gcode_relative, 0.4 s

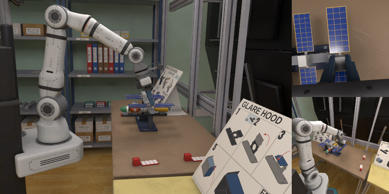R 424 -283 159, 27 -18 -95, -51 -86 2, 17. Base. Camera -297 -1170 429, 60 77 -21, 79 -61 2

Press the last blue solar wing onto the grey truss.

G91 G1 X11.8 Y12.2 Z-11.8 A0.2 B0.2 C0.7 S0.2
